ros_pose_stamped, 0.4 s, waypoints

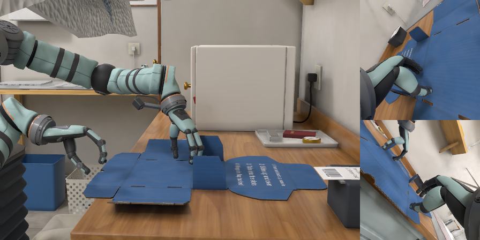R 404 -86 46, 55 -21 -81, 82 0 57, 28, tips 13 19 105, 18 60 105, 3 59 105. L 583 66 25, 0 0 -100, -70 71 0, 48, tips 13 -9 104, 18 -69 105, 4 -70 105. Base. Camera 645 -999 298, -7 98 -17, 100 7 0
right_pose: {position: {x: 0.4036, y: -0.0858, z: 0.0455}, orientation: {x: 0.693, y: 0.650, z: 0.137, w: 0.279}}
right_gripper: {position: 0.0279}
right_thumb: {thumb_x: 0.0125, thumb_y: 0.0190, thumb_z: 0.1048}
right_index: {index_x: 0.0176, index_y: 0.0597, index_z: 0.1049}
right_middle: {middle_x: 0.0035, middle_y: 0.0594, middle_z: 0.1052}
left_pose: {position: {x: 0.5835, y: 0.0659, z: 0.0247}, orientation: {x: -0.379, y: 0.925, z: 0.001, w: 0.002}}
left_gripper: {position: 0.0477}
left_thumb: {thumb_x: 0.0129, thumb_y: -0.0092, thumb_z: 0.1042}
left_index: {index_x: 0.0176, index_y: -0.0694, index_z: 0.1052}
left_middle: {middle_x: 0.0035, middle_y: -0.0695, middle_z: 0.1051}
base: {forward: 0.0000, left: 0.0000, turn_left: 0.000}

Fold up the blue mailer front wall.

right_pose: {position: {x: 0.3834, y: -0.0484, z: 0.0049}, orientation: {x: 0.657, y: 0.590, z: 0.258, w: 0.392}}
right_gripper: {position: 0.0277}
right_thumb: {thumb_x: 0.0128, thumb_y: 0.0190, thumb_z: 0.1044}
right_middle: {middle_x: 0.0035, middle_y: 0.0590, middle_z: 0.1056}
left_pose: {position: {x: 0.5835, y: 0.0658, z: 0.0243}, orientation: {x: -0.379, y: 0.925, z: 0.002, w: 0.002}}
left_gripper: {position: 0.0481}
left_thumb: {thumb_x: 0.0131, thumb_y: -0.0089, thumb_z: 0.1042}
left_index: {index_x: 0.0176, index_y: -0.0696, index_z: 0.1052}
left_middle: {middle_x: 0.0035, middle_y: -0.0697, middle_z: 0.1052}
base: {forward: -0.0001, left: 0.0002, turn_left: 0.000}
